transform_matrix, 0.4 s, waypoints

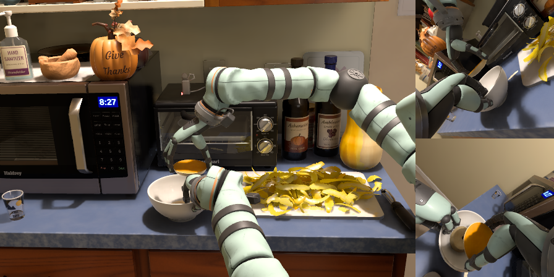R 597 -362 119, -5 0 -100, 100 3 -5, 70, tips 11 -5 104, 18 78 105, 3 77 105. L 581 -290 58, 22 -38 -90, -45 78 -44, 1, tips 13 -36 104, 17 -49 105, 3 -50 106. Camera 461 574 541, 9 -93 -35, -100 -8 -4
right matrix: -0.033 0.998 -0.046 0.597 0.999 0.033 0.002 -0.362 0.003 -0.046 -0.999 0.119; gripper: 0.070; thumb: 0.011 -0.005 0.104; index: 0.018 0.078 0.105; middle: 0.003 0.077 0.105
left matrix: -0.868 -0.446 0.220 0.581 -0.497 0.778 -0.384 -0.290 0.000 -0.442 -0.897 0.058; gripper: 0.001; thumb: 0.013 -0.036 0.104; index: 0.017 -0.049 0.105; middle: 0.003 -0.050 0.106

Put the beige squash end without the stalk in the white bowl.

right matrix: -0.131 0.991 -0.032 0.621 0.991 0.131 -0.005 -0.352 -0.001 -0.032 -0.999 0.056; gripper: 0.055; thumb: 0.011 0.006 0.106; index: 0.018 0.072 0.106; middle: 0.003 0.074 0.105
left matrix: -0.868 -0.446 0.220 0.581 -0.497 0.778 -0.384 -0.290 0.000 -0.443 -0.897 0.057; gripper: 0.000; thumb: 0.013 -0.040 0.103; index: 0.018 -0.047 0.105; middle: 0.004 -0.047 0.105
